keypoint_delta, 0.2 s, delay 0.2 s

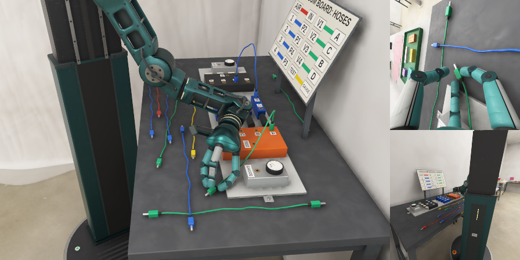R 47 621 703, -27 69 -67, 26 72 64, 27, tips 0 -22 152, 18 11 152, -19 11 152. Base. Camera 647, 0 54 84, 100 0 0

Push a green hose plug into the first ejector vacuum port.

R497508496502508508496491493t500507500i494496500m505497501 B500500500
